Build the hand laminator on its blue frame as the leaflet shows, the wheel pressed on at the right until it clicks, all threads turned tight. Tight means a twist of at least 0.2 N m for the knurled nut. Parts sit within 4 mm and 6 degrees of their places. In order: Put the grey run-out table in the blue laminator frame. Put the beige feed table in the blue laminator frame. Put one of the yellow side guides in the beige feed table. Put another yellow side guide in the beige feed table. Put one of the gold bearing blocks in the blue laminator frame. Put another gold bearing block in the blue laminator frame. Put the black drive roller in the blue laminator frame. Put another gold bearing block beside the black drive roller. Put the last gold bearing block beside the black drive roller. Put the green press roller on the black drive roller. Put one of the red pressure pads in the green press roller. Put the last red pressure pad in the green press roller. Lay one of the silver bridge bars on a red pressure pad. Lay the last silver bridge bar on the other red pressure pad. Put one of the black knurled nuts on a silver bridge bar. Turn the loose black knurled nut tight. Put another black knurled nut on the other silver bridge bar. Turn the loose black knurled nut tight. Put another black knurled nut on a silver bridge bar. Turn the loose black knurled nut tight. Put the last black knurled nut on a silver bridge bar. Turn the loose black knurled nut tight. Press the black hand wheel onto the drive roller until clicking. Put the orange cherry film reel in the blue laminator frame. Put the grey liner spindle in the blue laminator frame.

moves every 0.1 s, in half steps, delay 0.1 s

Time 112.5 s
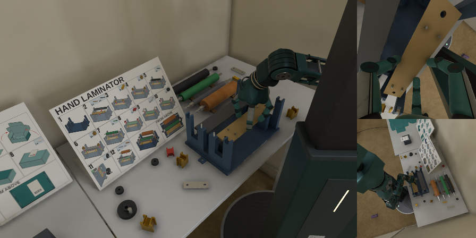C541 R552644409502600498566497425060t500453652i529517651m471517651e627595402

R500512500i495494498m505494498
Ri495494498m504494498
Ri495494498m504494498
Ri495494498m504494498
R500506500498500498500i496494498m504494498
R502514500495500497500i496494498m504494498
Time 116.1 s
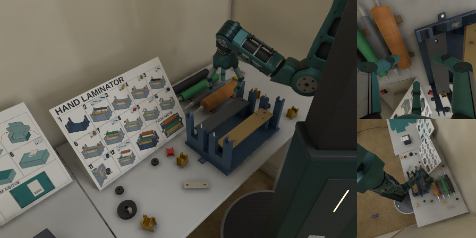C541 R535636460499600500486500401084t500449653i543525652m457525652e584599409

hold
hold
hold
hold
R498508500e500508500
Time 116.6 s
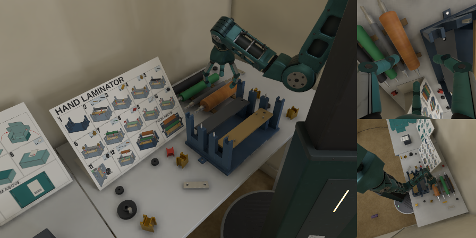C541 R534635463498600501480501402084t500449653i543525652m457525652e583598410

R498524500e500524500
R500538500e500538500
R502542500e500542500
R500538500e500540500
R500526500e498528500
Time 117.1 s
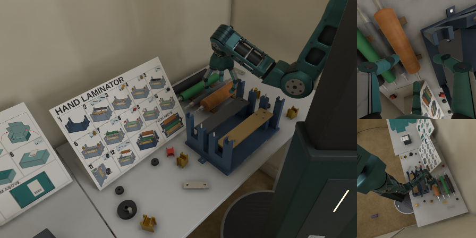C541 R534643463498600501480501402084t500449653i543525652m457525652e583607409

hold
hold
hold
R500500500
hold
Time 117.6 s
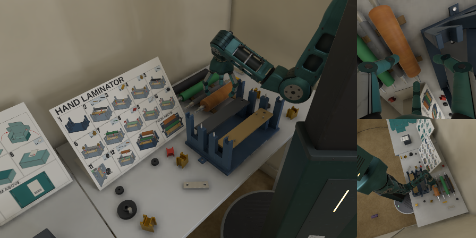C541 R534645463498600501480501402084t500449653i543525652m457525652e583609410

R498496512500506500500t500505500i496497500m504497500
R496488539500518498500t500511500i491495500m509495500
R503486568499530496500t500512500i490494500m510494500
R516492591497538496500t500512500i490494500m510494500
R534506600497540496500t500512500i489494500m511494500
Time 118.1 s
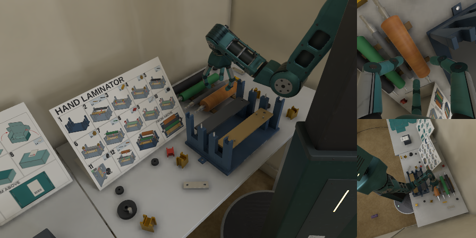C541 R535643476500600500461500408061t500461653i534520653m466520653e576605418

R552518599497538496500t500512500i489494500m511494500
R564526595500534498500t500502499i498499499m502499499
R565528593502532500500t500505498i493496498m507496498
R560530586502530500500t500504500i497498500m503498500
R550530575502526500500t500503500i496498500m504498500
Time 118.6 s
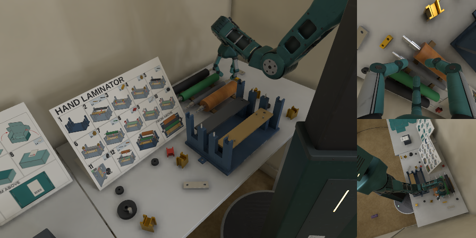C541 R551650501501600498434499425038t500473651i524514651m476514651e575599434

R545532566502524500500t500505499i494496498m506496498
R543536564502524500500t500501500i499499500m501499500
R535538555504522501500t500502499i497498499m503498499
R524538539504516501500t500498502i502501502m498501502
R515532520502510502500t500501500i499499500m501499500
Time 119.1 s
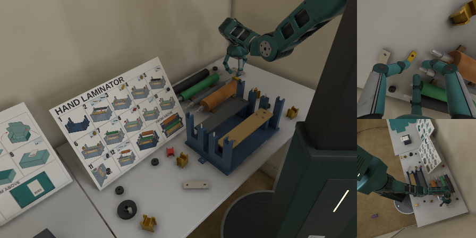C541 R561660516500600499420499440031t500475651i520512651m480512651e575592447

R505516507t500499501i502501501m498501501
hold
hold
hold
R500514500502502498500
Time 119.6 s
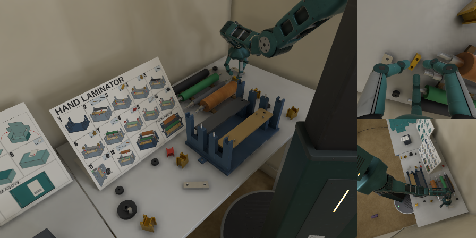C541 R562662517500600499419499441034t500475652i522512652m478513652e575591448

R498528502502504498500
R498530502
R500526500
R500516500
hold
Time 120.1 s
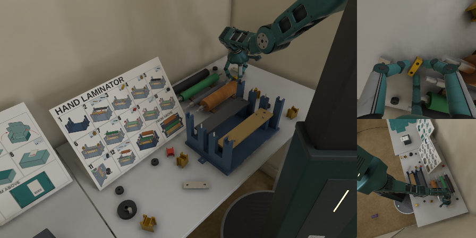C541 R562668518501600500418501443034t500475652i522513652m478513652e573589451

hold
hold
Rt500505500i496498500m504498500
Rm508495500
Rt500505500m504498500
Rt500505500i496498500m504498500
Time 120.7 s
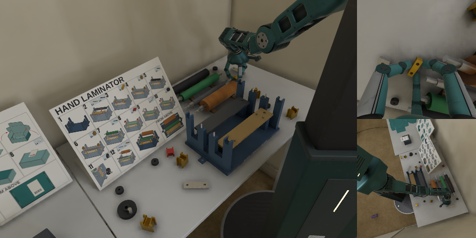C541 R561668518501600500418501443024t500479652i519511652m483510652e573589451

Rt500505500i496498500m503498500
Ri496498500
Rt500502499i497499499m503498499
Rt500506497i493496496m507496496
Rt500510495i489494493m511493493
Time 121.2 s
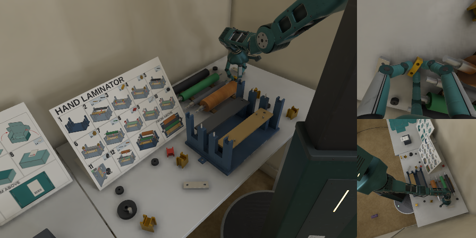C541 R561668518501600500418501443019t500481653i516509652m485509652e573589451

Ri490494494
Rt500512495i492495497m509495496
Rt500512495i494496498m507495497
Ri495496498m506495497
Ri495496497m506495496
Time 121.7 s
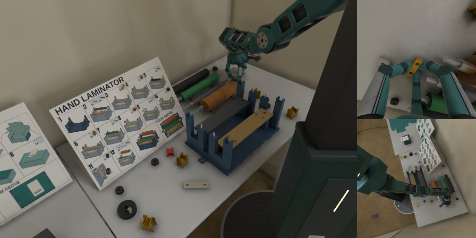C541 R562668518501600500418501443014t500481653i512507651m488507651e573589451

Ri495496497m506495496
R502484502i495495497m506494496
R507452505500500498500i496495498m505494497
R514418512499500496500i496495498m505494497
R523390517499500496500t500512494i496495497m505494497
R531378517499500496500i496494497m505493497
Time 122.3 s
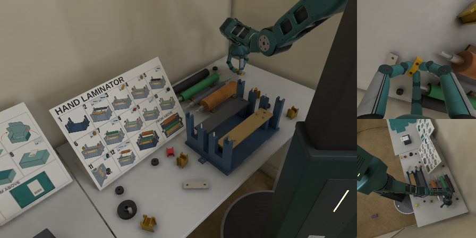C541 R564652520503600500418502443014t500481653i512507651m488507651e575591449

R533376515501500496500i496494497m505493497
R527388514501500496500i497494497m504493496
R522410511i497494497m504493496
R513442506500498498500i497494498m504492497
R507476503t500513494i498494498m504492497
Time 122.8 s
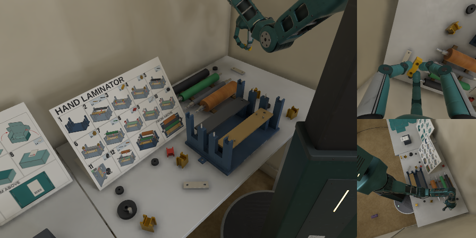C541 R571626523505600501419505442014t500481653i512507650m488507650e577588453

R502496502i498494498m503492497
Ri498493498m503492497
Ri498493498m503492497
Ri498493498m503492497 B498500500
Ri498493498m503492497 B491500500
Ri499493498m503492497 B481500500
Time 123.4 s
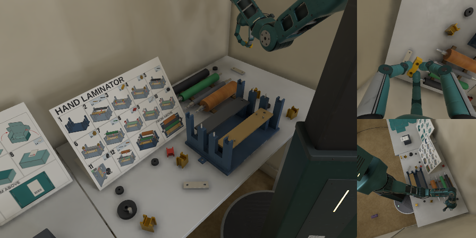C541 R571626523505600501419505442014t500481653i512507651m488507651e577588452

R499496494i499493498m502492497 B470500500
Ri499493498m502492497 B461500501
Ri499493498m502492497 B453500501
R499498496502500500500i499493499m503492498 B446500501
Ri499493499m503492498 B440500500
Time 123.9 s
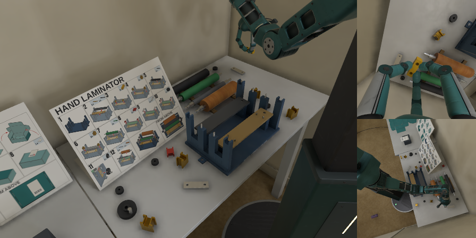C541 R570626503505600501419505442014t500481653i512507651m488507651e575588430

Ri499493498m503492497 B435500500
Ri499493498m503492497 B433500499
Ri499493498m503492497 B431500499
Ri499493498m502492497 B431500499
Ri499493498m502492497 B433500500
